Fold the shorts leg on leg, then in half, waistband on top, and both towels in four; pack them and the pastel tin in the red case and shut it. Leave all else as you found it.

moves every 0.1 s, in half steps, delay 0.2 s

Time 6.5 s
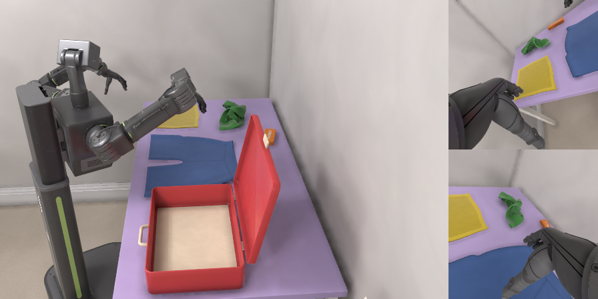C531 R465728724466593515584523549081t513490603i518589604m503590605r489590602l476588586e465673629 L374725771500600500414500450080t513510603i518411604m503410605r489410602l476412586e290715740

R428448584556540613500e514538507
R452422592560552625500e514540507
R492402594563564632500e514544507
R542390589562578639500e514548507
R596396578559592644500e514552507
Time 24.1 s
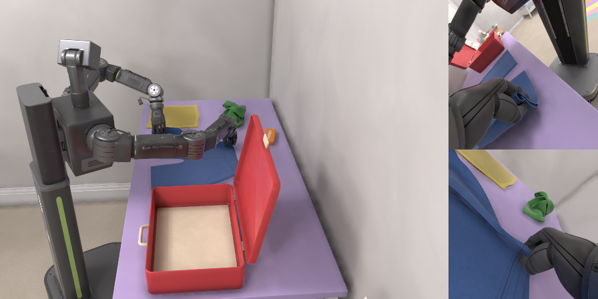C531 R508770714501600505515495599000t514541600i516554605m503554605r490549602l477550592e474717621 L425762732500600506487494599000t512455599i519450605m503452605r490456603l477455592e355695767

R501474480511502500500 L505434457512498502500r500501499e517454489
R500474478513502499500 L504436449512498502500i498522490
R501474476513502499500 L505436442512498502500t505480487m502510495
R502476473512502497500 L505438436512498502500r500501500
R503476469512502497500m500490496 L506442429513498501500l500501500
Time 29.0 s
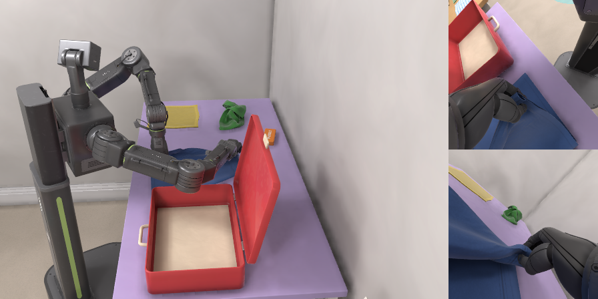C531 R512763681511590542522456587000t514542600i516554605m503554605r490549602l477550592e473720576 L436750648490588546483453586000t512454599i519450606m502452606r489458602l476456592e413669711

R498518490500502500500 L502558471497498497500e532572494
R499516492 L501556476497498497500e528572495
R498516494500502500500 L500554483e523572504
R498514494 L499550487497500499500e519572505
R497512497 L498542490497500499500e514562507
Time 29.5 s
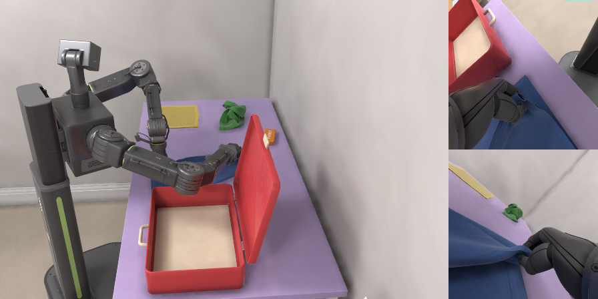C531 R513767679511590543524456587000t514542600i516554605m503554605r490549602l477550592e472722575 L436762642490589545481454587000t512454599i519450606m502452606r489458602l476456592e420683709

R497510499 L499534492497500499500e509550507
L498522494
hold
hold
hold
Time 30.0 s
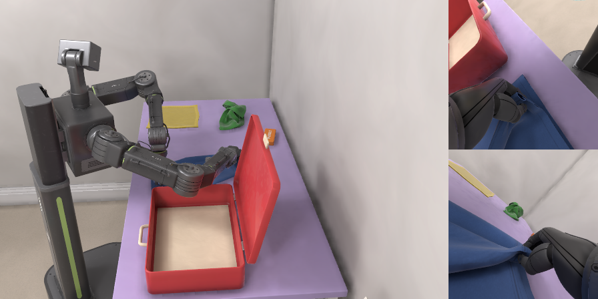C531 R513769679511590542524456587000t514542600i516554605m503554605r490549602l477550592e472723575 L437769641491590544481455588000t512454599i519450606m502452606r489458602l476456592e422692710

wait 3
Rt503519488i501481493m501490496 Lt505482488i498522490
Rt501507496i501488496m501495498r500503500l500503500 Lt503493496i498515494m502506497r500496500l500496500
Rt499489503i500498499m501500499r500507500l500506500 Lt502511504i499504498m502499499r500493500l500492500
Rt498480504i500503500m500503500r500508500l500509500 Lt501519506i500498499m501496500r501493500l501493500
Rt498479504i500505501m500504500r500506500 Lt501522506i499498499m501495500r500492500l500494500
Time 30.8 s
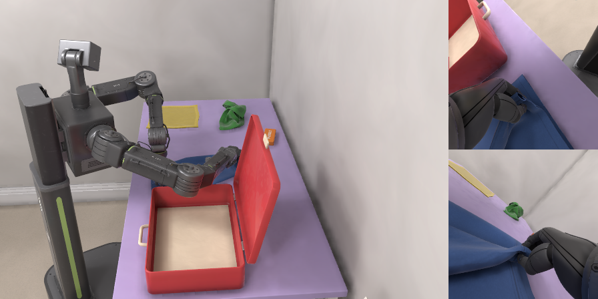C531 R513769679511590542524456587002t514539600i518553605m503554605r490552602l477553592e472723575 L437769641491590543481456588000t512455599i519449606m503452605r489454602l477453592e422692710

Rt499485503 Lt501517504r500495500l500495500
Rt500495501 Lt500506501
Rt501501500 Lt500499500
Rt501502500r500501500l500501500 Lt500498499i500499500r500499500
R497498499497502499500 L498498501497500499500e499510509
R497498499496502500500t500499500i500501500m500501500r500502500l500502500 L498498501495500498500t500501500i500498500m500499500r500498500l500498500e500524515
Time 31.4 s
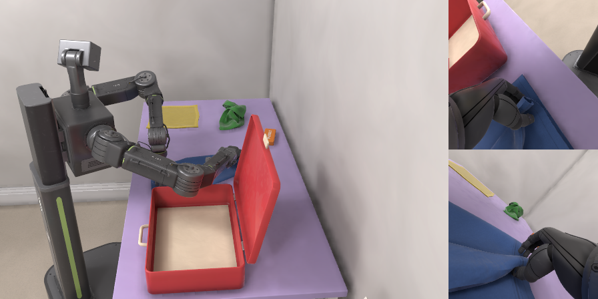C531 R513769679511590542524456587026t512520605i518558606m503558605r490558602l477560592e472723575 L437769641491590543481456588015t513475605i518447605m504447606r489447602l477445592e422692710

R497498499494502500500 L497498499493500498500e498528522
R496496500492502501500t500498500i500502500m500502500r500502500l500502500 L497498497491500499500t500503500i500498500m500497500r500497500l500497500e498532522
R496498500491504504500i500502500r500502500 L499498496490498497500i500498500
R497496497488504503500t500497500i500503500m500503500r500503500l500503500 L499498492488498498500t500504500i500497500m500497500r500497500l500497500e496532523
R496496495486504503500 L498498490488500496500m500498500e497534519
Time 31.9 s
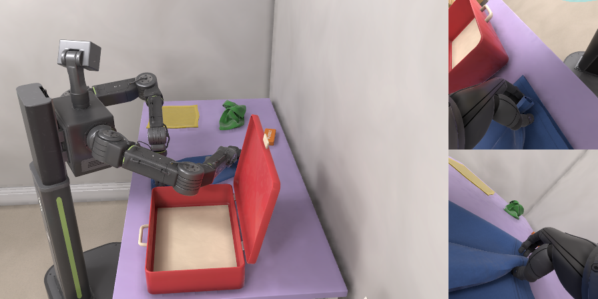C531 R513769678511591539525459588028t512519605i518560606m503560605r490560602l477562592e472721575 L437769640491591540481459589019t513476604i518445605m504445606r489444602l477442592e421697713

R496498491486504503500t500497500i500503500m500503500r500503500l500503500 L500498489486500497500t500504500i500496500m500496500r500496500l500496500e495540521
R496496489484504504500 L499498486483500496500r500497500e496540517
R496498484484506504500t500497500i500503500m500503500r500503500l500503500 L500498483481500497500t500503500i500497500m500497500r500497500l500497500e494546522
R496498480481508505500 L500500478479500495500i500498500m500498500r500498500l500498500e493556516
R496500474480510508500t500497500i500503500m500503500r500503500l500503500 L500502474478500494500t500503500i500497500m500497500r500497500l500497500e490568519
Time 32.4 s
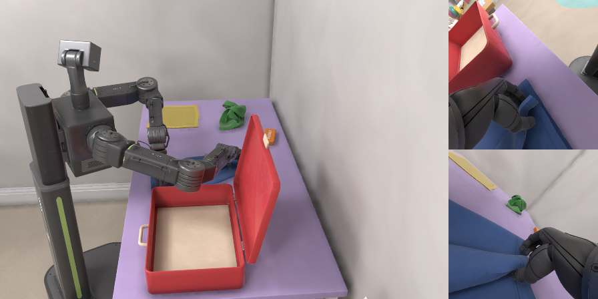C531 R512769676510595530529468590036t512515605i518564606m503564605r490564602l477566592e473718576 L437769637493595531480468593029t513481604i518440605m504440606r489439602l477438592e420704717

R496500467480510508500 L503502469476500494500e489576511
R496500463480510508500t500498500i500502500m500502500r500502500 L502504467476500494500t500503500i500497500m500497500r500497500l500497500e488578507
R496500463480510508500 L501502465476500494500e488568503
R498500462481512507500 L502500467479500495500i500499500e488560498
R499498464483512507500 L501500470483500496500e491550493
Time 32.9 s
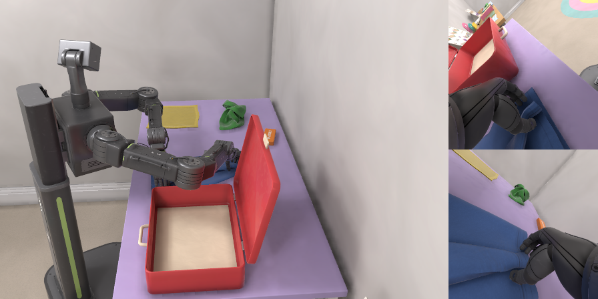C531 R512769670506598516536482592043t512512605i518567606m503567605r490568602l477569592e473715574 L438769631496599516479484596036t513485604i518436605m503436606r489435602l477434592e418718719

R498498468485512506500 L500500472488500496500e494540490
R499498470487512505500 L500500474488500496500
R500498472489512504500 L499498477490500497500
R500498474491510504500 L500498478490500497500
R498498479493510503500 L499498481493500498500
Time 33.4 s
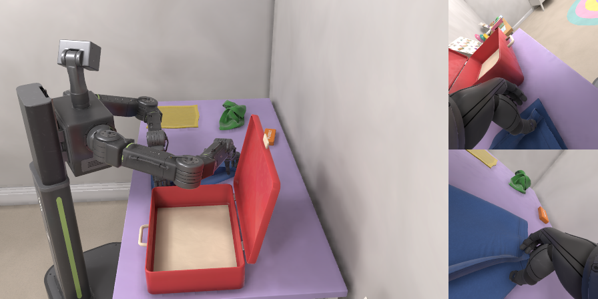C531 R512769663503600505544494589044t512511605i518567606m503568605r490568602l477569592e472713572 L439770625499600505479495598038t513486604i518435605m503435606r489435602l477433592e417726717

R497498482493508503500 L498500484493500498500
R497498486 L499498487
R499498492
hold
L498500501
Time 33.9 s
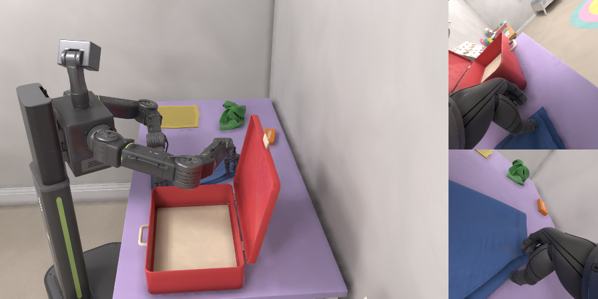C531 R512769658501600500549500587044t512511605i518567606m503568605r490568602l477569592e472712570 L439769621500600500479500598038t513486604i518435605m503435606r489435602l477433592e417727716

hold
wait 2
R497492499e501492504 L498492501e498494501
R497480499e501480504 L498480501e498482501
R498462501e501462504 L498462501e500464500
R496444501e501450504 L496446500e501450502
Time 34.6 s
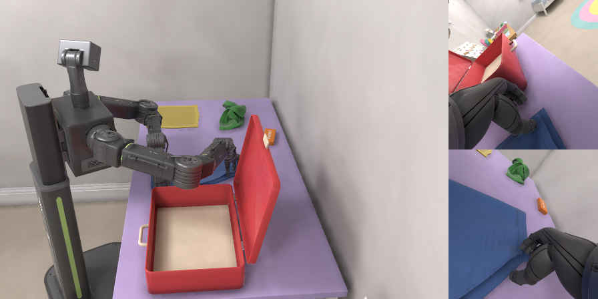C531 R512769658500600500550500587044t512511605i518567606m503568605r490568602l477569592e472711570 L439769621500600500479500598038t513486604i518435605m503435606r489435602l477433592e417726716

R496430501e501440502 L496430500e503438501
R496428501e501440502 L498428501e503436501
R497436499e501442502 L498436501e501440502
R497440499e501444502 L498442501e500444500
R498442501e501446504 L498444501e498446501
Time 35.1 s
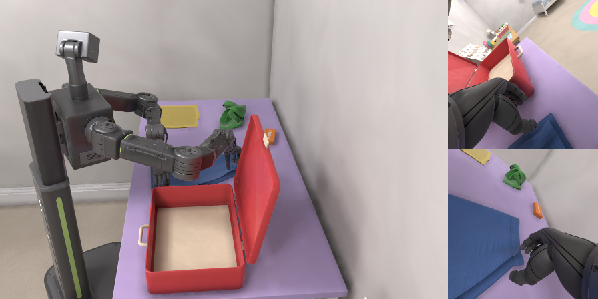C531 R512757658501600500550500587044t512511605i518567606m503568605r490568602l477569592e472700570 L439757621500600500478500598038t513486604i518435605m503435606r489435602l477433592e418715716

R498440501e501444504 L496442501e498444501
R496442501e501442504 L496442500e498442501
R496450501e501444504 L496450500e498446501
R496466501e501458504 L497466499e498460501
L498482501
